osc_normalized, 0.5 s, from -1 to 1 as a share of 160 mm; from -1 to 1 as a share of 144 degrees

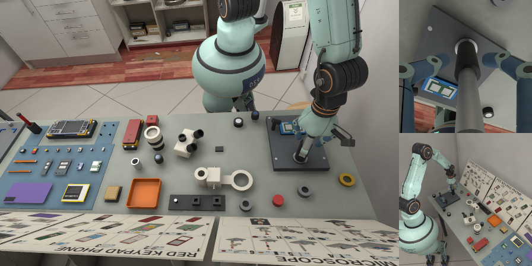R 437 -196 929, -1 -1 -100, -72 -70 1, 49, tips 0 -32 147, 28 16 146, -28 17 146. Base. Camera 549 -637 1514, -52 34 -79, 67 73 -13

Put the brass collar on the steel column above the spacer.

[0.000, 0.000, 0.194, 0.000, 0.000, 0.000, 0.18, 0.000, -0.028, 0.001, 0.011, 0.010, 0.003, -0.023, 0.006, 0.000, 0.000, 0.000, 0.000]
